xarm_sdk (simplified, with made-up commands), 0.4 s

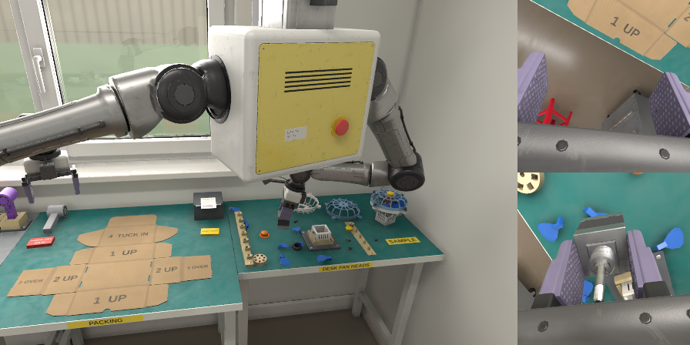R 271 -200 902, 14 21 -97, 84 -54 0, 42. L 360 480 1100, 0 0 -100, 0 -100 0, 94. Base. Camera -605 426 1540, 79 -46 -41, -49 -87 3
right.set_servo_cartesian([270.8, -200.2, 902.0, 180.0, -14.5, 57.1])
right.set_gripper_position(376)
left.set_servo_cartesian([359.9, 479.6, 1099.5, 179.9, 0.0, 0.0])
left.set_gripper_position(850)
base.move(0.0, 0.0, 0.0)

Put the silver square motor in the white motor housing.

right.set_servo_cartesian([237.6, -308.8, 898.8, 180.0, -14.7, 67.1])
right.set_gripper_position(303)
left.set_servo_cartesian([359.9, 479.4, 1099.5, 180.0, 0.0, 0.0])
base.move(-0.1, -0.1, 0.0)
